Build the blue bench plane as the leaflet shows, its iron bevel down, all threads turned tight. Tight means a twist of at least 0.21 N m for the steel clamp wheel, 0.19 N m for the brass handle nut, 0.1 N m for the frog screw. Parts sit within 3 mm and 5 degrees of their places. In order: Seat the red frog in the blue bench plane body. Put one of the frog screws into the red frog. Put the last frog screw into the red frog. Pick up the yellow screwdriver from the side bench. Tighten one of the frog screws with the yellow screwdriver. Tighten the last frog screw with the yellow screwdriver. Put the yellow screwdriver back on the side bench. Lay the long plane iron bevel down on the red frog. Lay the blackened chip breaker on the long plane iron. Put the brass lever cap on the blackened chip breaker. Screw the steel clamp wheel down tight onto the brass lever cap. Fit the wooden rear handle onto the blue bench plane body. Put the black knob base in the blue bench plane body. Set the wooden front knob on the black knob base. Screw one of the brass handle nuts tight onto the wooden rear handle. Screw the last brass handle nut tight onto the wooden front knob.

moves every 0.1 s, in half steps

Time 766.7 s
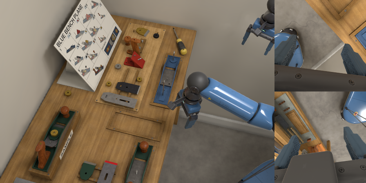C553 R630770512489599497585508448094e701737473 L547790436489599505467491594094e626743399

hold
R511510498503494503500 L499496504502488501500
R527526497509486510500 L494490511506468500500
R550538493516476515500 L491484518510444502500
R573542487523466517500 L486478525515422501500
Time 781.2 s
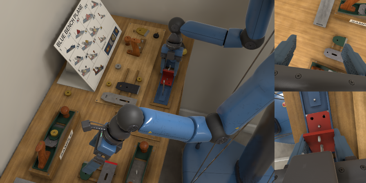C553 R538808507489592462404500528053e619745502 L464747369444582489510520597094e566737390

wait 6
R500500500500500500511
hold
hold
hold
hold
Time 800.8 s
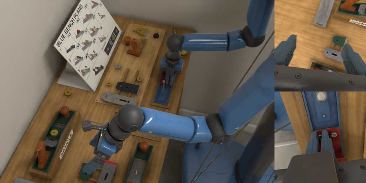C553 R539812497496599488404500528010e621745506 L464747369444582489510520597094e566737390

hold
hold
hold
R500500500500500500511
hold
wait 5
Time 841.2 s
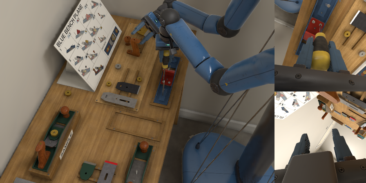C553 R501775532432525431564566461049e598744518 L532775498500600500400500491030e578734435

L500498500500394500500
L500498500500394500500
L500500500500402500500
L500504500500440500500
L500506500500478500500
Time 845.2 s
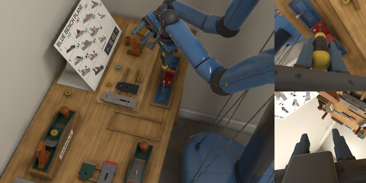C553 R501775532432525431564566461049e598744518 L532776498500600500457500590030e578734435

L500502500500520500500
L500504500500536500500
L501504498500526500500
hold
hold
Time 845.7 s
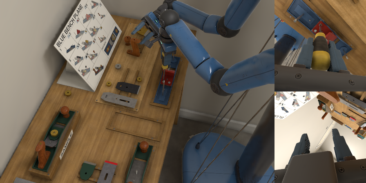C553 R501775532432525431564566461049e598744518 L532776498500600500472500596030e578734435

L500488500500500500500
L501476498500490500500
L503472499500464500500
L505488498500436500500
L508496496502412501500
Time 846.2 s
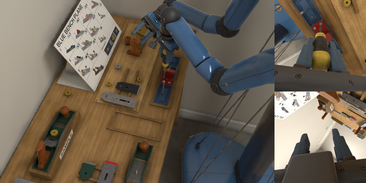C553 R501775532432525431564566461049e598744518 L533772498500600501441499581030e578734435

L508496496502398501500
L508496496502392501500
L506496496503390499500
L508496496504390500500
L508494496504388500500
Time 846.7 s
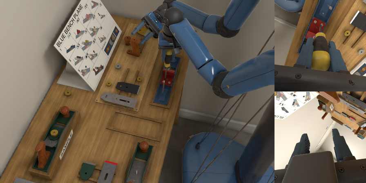C553 R501775532432525431564566461049e598744518 L535771497498600503400498491030e580735433

L508494496505388498500
L508496496503388497500
L508496496503388497500
L508494496505390498500
L506494496506390496500
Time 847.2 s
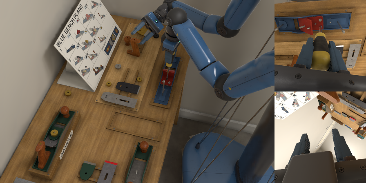C553 R501775532432525431564566461049e598744518 L537770496497600504459503409030e582736431

L506494496506388496500
L507496494506388496500
L508496495508390496500
L508494495508390495500
L508494496507388494500
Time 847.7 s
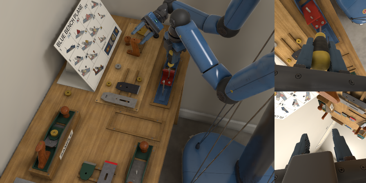C553 R501775532432525431564566461049e598744518 L539769495496600507560508420030e584738429

L508494496507388494500
L508496495507390494500
L507496494507398492500
L506494496507410494500
L504496495506424496500
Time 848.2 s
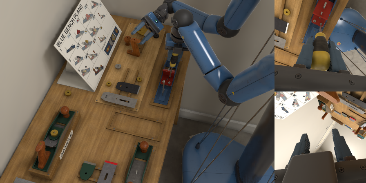C553 R501775532432525431564566461049e598744518 L541768494494600508600505502030e585739427

L503496497506440496500
L503498499503466497500
hold
hold
hold
L495514507493500495500
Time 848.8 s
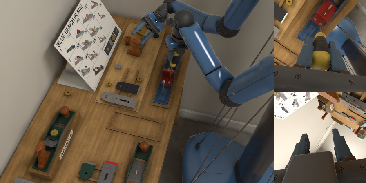C553 R501775532432525431564566461049e598744518 L541768493494599509597504523030e586739427

L491528514488500493500
L488528515488500493500
L491524512491500495500
L496516505
L500510500
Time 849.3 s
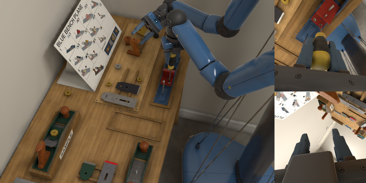C553 R501775532432525431564566461049e598744518 L539775496500600500597500523030e582736432

L501506498500500500500
hold
hold
L500504500
L500504500500508500500
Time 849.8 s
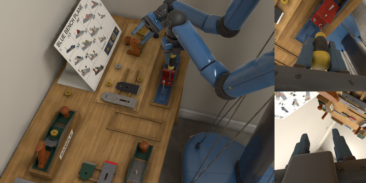C553 R501775532432525431564566461049e598744518 L539775496500600500597500523030e582736432

L500506500500548500500
L500506500500592500500
L500506500500612500500
L500506500500616500500
L500506500500616500500
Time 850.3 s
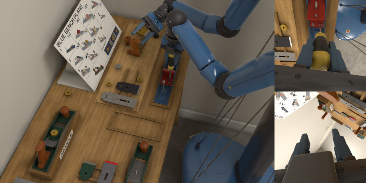C553 R501775531432525431564566461049e598744518 L539775497500600500585500448030e582736432

L500506500500616500500
L500504500500616500500
L502504501500616500500
L502504501500616500500
L503504499500616500500
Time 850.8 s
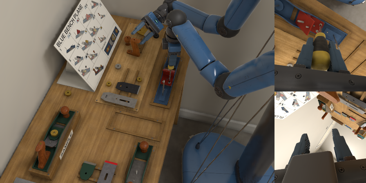C553 R501775532432525431564566461049e598744518 L539775497500600500493500400030e582736432

L501504498500616500500
L501504498498616499500
L501504498498616499500
L501504498500616500500
L501504498500616500500
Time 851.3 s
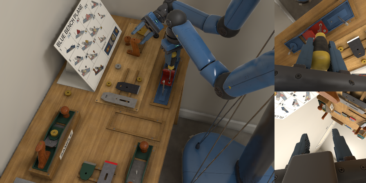C553 R501775532432525431564566461049e598744518 L539775497500600500408500460030e582736432

L501504498499616502500
L501504498499616502500
L501504498499616502500
L501504498500616500500
L499504497500616500500
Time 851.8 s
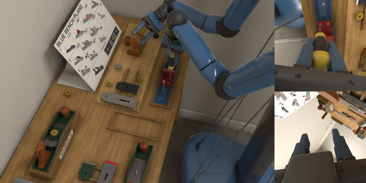C553 R501775532432525431564566461049e598744518 L539775497500600500422500563030e582736432

L499504497500616500500
L499504497499616502500
L501504498499616502500
L499504497500614500500
L498504499500616500500
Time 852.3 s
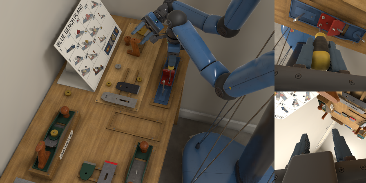C553 R501775532432525431564566461049e598744518 L539775496500600500520500598030e582736432

L498504499500608500500
L500504500500568500500
L501504498
hold
hold
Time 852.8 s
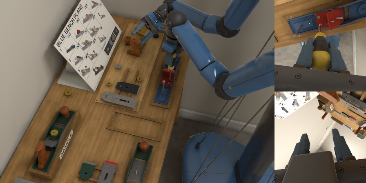C553 R501775532432525431564566461049e598744518 L539775496500600500566500576030e582736432

L500498500
L500492500500494500500
L500490500500452500500
L501494498500408500500
L503498499499390502500
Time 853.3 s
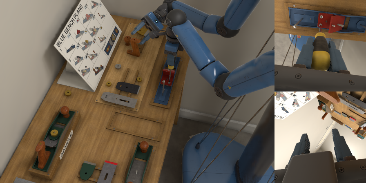C553 R501775532432525431564566461049e598744518 L539774496500600500525500597030e582736432

L502498501499386502500
L502498501500386500500
L502500501500386500500
L500500500500386500500
L499498502500386500500
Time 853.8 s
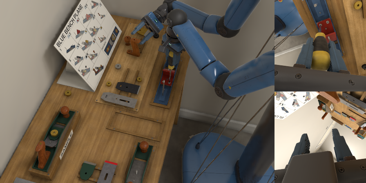C553 R501775532432525431564566461049e598744518 L539774496500600500426500567030e582736432

L499498502500384500500
L502500501500384500500
L502500501500386500500
L500498500500386500500
L500498500500384500500
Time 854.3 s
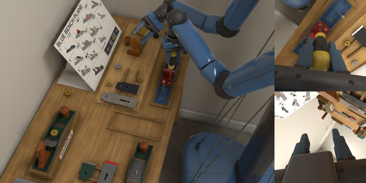C553 R501775532432525431564566461049e598744518 L539774497500600500406500465030e582736433

L500500500500384500500
L500500500500386500500
L498498499500386500500
L498498499500386500500
L500500500500386500500
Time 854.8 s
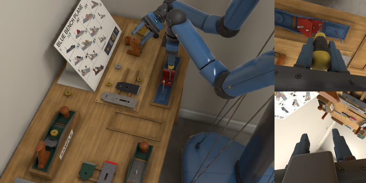C553 R501775532432525431564566461049e598744518 L539774497500600500487500401030e582736433

L500500500499384502500
L500498500499384502500
L500498500502386501500
L499500497502394501500
L499504497500434500500
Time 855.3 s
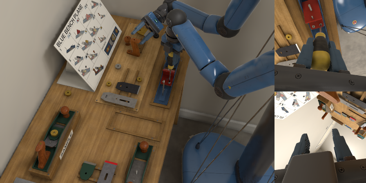C553 R501775532432525431564566461049e598744518 L539774496500600500578500437030e582736432

L500506500500476500500
L500506500
L501506498500508500500
L500504500500550500500
L502504501500592500500
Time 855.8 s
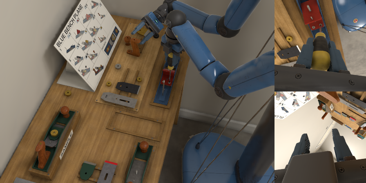C553 R501775532432525431564566461049e598744518 L539775497500600500563500423030e582736432

L502504501500612500500
L502504501500616500500
L500504500500616500500
L500504500500616500500
L503504499500616500500
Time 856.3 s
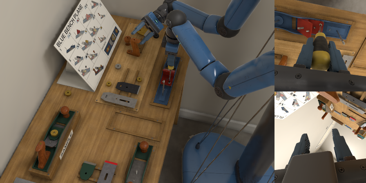C553 R501775532432525431564566461049e598744518 L539775497500600500462500408030e582736432

L503504499499618502500
L503504499498618499500
L501504498498616499500
L501504498500616500500
L501504498500616500500
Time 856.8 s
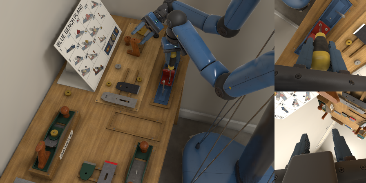C553 R501775532432525431564566461049e598744518 L539775497500600500400500491030e582736432

L501504498499618502500
L501504498499618502500
L499504497500616500500
L499504497498616499500
L501504498499616502500
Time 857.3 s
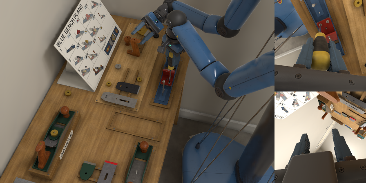C553 R501775532432525431564566461049e598744518 L539775496500600500446500584030e582736432

L501504498499616502500
L499504497500618500500
L498504499500618500500
L498504499500616500500
L498504499500608500500
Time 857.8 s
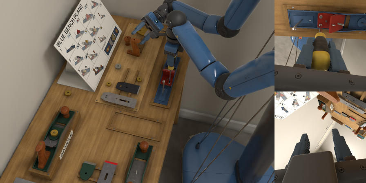C553 R501775532432525431564566461049e598744518 L539775496500600500549500587030e582736432

L500504500500568500500
L500504500499526502500
hold
hold
L499498497
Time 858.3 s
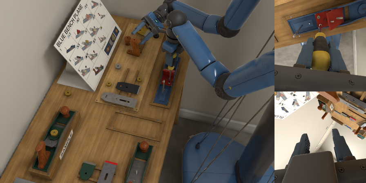C553 R501775532432525431564566461049e598744518 L539775496500600500566500575030e582736432

L499492497500492500500
L500490500500452500500
L502494501500410500500
L502498501500390500500
L502498501500386500500
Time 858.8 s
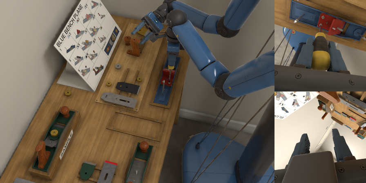C553 R501775532432525431564566461049e598744518 L539774496500600500504500600030e582736432

L502498501500386500500
L502500501500384500500
L500500500500386500500
L500500500500386500500
L499498502500384500500
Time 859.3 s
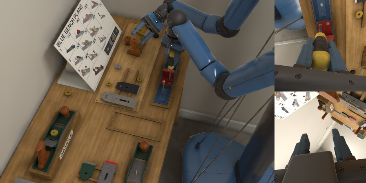C553 R501775532432525431564566461049e598744518 L539774496500600500413500550030e582736432

L501498503500384500500
L502498501500386500500
L500500500500386500500
L498500499500386500500
L498498499500384500500
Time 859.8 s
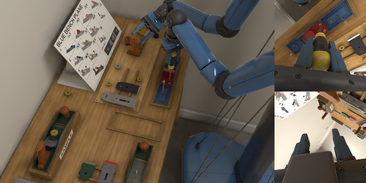C553 R501775532432525431564566461049e598744518 L539774497500600500416500446030e582736432

L500498500500384500500
L500500500500386500500
L500500500500386500500
L500498500500386500500
L500498500500386500500
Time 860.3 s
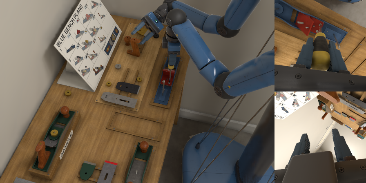C553 R501775532432525431564566461049e598744518 L539774497500600500509499400030e582736433

L498500499502384501500
L499500497502384501500
L501500498500394500500
L501502498500434500500
L500506500500476500500
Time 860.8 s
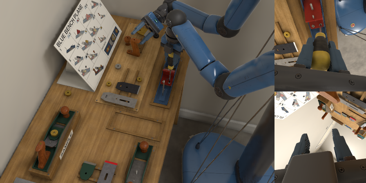C553 R501775532432525431564566461049e598744518 L539775496500600500580500440030e582736432

L500506500
L500504500500508500500
L500506500500548500500
L502504501500592500500
L502504501500612500500
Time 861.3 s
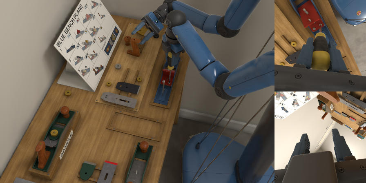C553 R501775532432525431564566461049e598744518 L539775497500600500546500411030e582736432

L502504501500616500500
L500504500500616500500
L501504498500616500500
L503504499500618500500
L503504499498618499500
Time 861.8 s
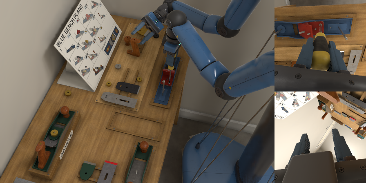C553 R501775532432525431564566461049e598744518 L539775497500600501451500413030e582736432

L501504498498616499500
L501504498500616500500
L501504498500616500500
L501504498499616502500
L501504498499616502500
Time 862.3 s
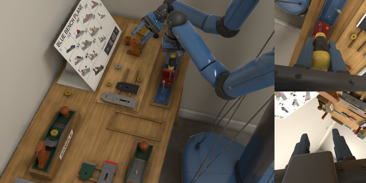C553 R501775532432525431564566461049e598744518 L539775497500600500401500513030e582736432

L501504498499616502500
L501504498500618500500
L499504497500618500500
L499504497500616500500
L499504497499616502500
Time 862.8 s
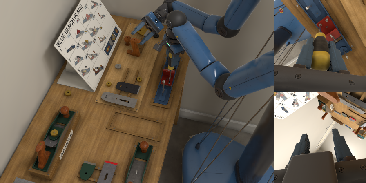C553 R501775532432525431564566461049e598744518 L539776496500600500466500594030e582736432

L500504500499616502500
L498504499499616502500
L498504499500618500500
L498504499500608500500
L500504500500568500500
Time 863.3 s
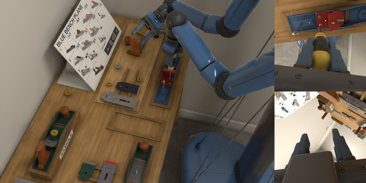C553 R501775532432525431564566461049e598744518 L539776496500600500562500578030e582736432

hold
L501504498500506500500
hold
hold
L500498500
L500492500500492500500
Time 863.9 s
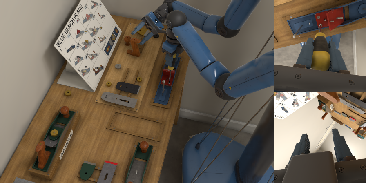C553 R501775532432525431564566461049e598744518 L539776496500600500566500575030e582736432

L500490500500452500500
L500494500500408500500
L502498501500390500500
L503498499500386500500
L502498501500386500500
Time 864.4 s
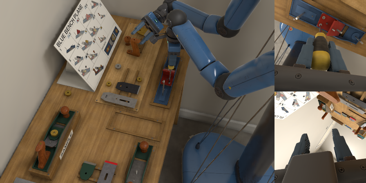C553 R501775532432525431564566461049e598744518 L539774496500600500493500600030e582736432

L502500501500386500500
L500500500500386500500
L500500500500386500500
L499498502500384500500
L501498503500384500500
